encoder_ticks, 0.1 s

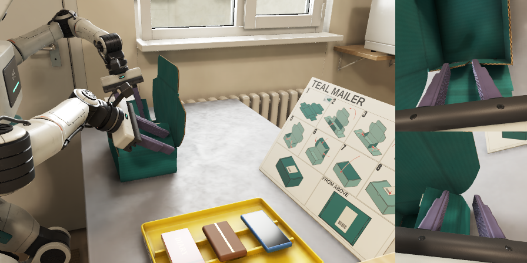R joints 97 66 -101 138 -143 57 -77, 510 -170 109, 79 26 -56, 0 -90 -43, 47. L joints 114 36 -107 110 -80 66 -18, 467 83 80, 21 -21 -96, -98 -4 -20, 44. Torso joints 221. Base. Camera 317 -999 500, 30 87 -39, 95 -32 0
3154,2794,903,3614,418,2698,1169,47,3343,2461,830,3296,1135,2798,1849,44,221,0,0,2048

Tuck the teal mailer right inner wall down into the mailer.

3111,2738,892,3605,350,2731,1209,48,3333,2456,822,3292,1129,2794,1848,45,220,0,0,2048
